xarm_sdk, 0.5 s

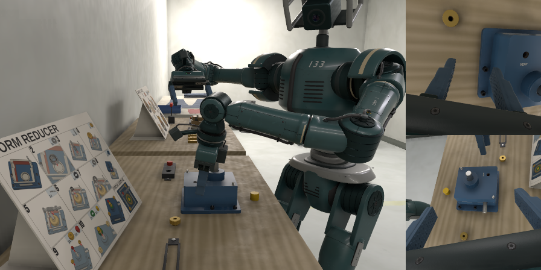R 382 -207 280, 20 74 -65, 96 -27 0, 110. L 514 57 101, -1 -29 -96, -63 -74 23, 50. Base. Camera 958 761 392, -52 -83 -20, -85 53 1
right.set_servo_cartesian([381.9, -207.0, 279.9, -179.8, -49.8, 74.3])
right.set_gripper_position(850)
left.set_servo_cartesian([513.8, 57.2, 100.7, 166.7, -10.3, -38.3])
left.set_gripper_position(383)
base.move(0.0, 0.0, 0.0)

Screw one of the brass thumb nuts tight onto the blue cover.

right.set_servo_cartesian([381.9, -207.1, 280.0, -179.8, -49.8, 74.3])
left.set_servo_cartesian([579.3, 42.4, 64.0, 179.4, 0.0, -10.7])
base.move(-0.1, 0.2, 0.0)
